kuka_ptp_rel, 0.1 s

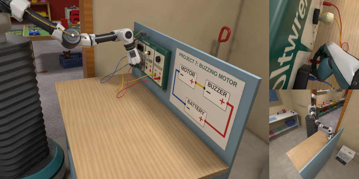R joints 37 41 50 19 -76 123, 504 -663 968, 66 7 -75, -55 -63 -54, 0, tips 16 35 106, 18 56 109, 7 44 63, -10 43 56, -22 42 51. Torso joints 445. Base. Camera -656 -1306 1464, 77 45 -45, 52 -85 5

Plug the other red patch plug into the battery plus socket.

PTP_REL {A1 1.29, A2 -0.43, A3 -1.63, A4 -1.08, A5 0.42, A6 0.14}
